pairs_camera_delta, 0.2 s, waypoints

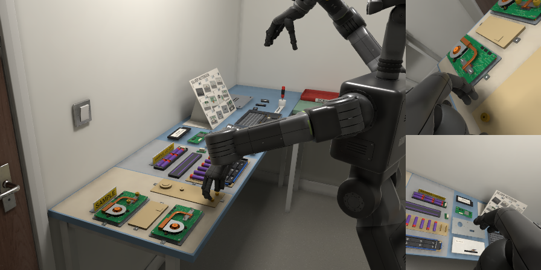R 280 -325 1306, -2 93 37, -70 -28 65, 96, tips 15 -12 123, 21 106 124, 4 106 125, -13 107 122, -28 104 102. L 38 208 1320, -2 93 37, 56 -30 77, 53, tips 15 -13 124, 24 -81 125, 6 -81 125, -10 -40 66, -21 -40 59. Base. Camera 725, 3 -93 -37

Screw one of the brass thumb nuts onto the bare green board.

R: position x=+0 y=+0 z=+0 | L: position x=+0 y=+2 z=+1 rotation rx=+0.1 ry=-0.1 rz=+0.0 grip=-3 thumb thumb_x=+0 thumb_y=-3 thumb_z=+0 index index_x=+0 index_y=+3 index_z=+0 middle middle_x=+0 middle_y=+2 middle_z=+0 ring ring_x=+0 ring_y=+0 ring_z=+0 little little_x=+0 little_y=+0 little_z=-1 | base forward=+0 left=+0 turn_left=+0.0
